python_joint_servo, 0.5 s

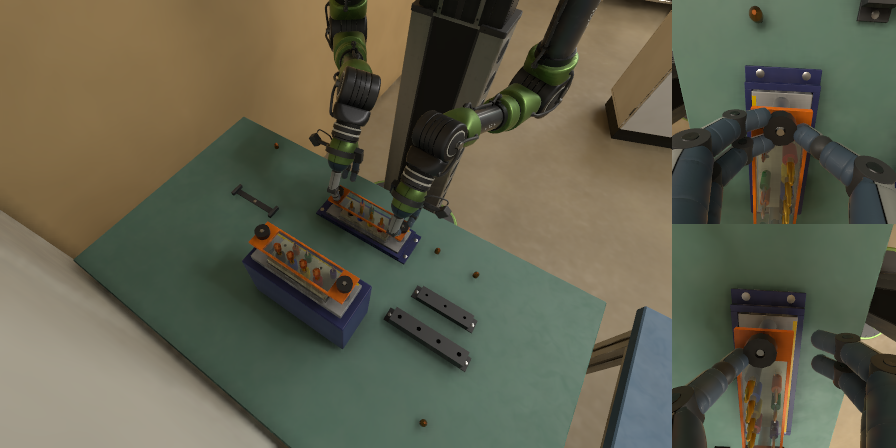R joints -37 -14 122 -19 -72 -151, 378 -41 87, 0 1 -100, -99 -14 0, 52, tips 0 -38 146, 12 31 147, -12 31 146. L joints -18 -17 124 -11 -68 -164, 403 134 81, 0 0 -100, 100 -5 0, 15, tips 0 16 144, 12 -19 146, -12 -14 145. Torso joints 731. Base. Camera 825 255 763, -43 -31 -85, -56 83 -2
right.servo_j([-0.637, -0.249, 2.134, -0.324, -1.259, -2.643])
right.gripper.move(0.052)
right.move_thumb(0.000, -0.038, 0.146)
right.move_index(0.012, 0.031, 0.147)
right.move_middle(-0.012, 0.031, 0.146)
left.servo_j([-0.320, -0.299, 2.159, -0.186, -1.185, -2.858])
left.gripper.move(0.015)
left.move_thumb(0.000, 0.016, 0.144)
left.move_index(0.012, -0.019, 0.146)
left.move_middle(-0.012, -0.014, 0.145)
torso.move(0.731)
base.move(0.000, 0.000, 0.000)

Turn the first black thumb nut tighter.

right.servo_j([-0.543, -0.240, 2.124, -0.273, -1.241, -2.728])
right.gripper.move(0.041)
right.move_thumb(0.000, -0.028, 0.144)
left.servo_j([-0.313, -0.301, 2.152, -0.180, -1.176, -2.873])
left.gripper.move(0.000)
left.move_thumb(0.000, -0.004, 0.135)
left.move_index(0.012, 0.006, 0.135)
left.move_middle(-0.012, -0.004, 0.142)
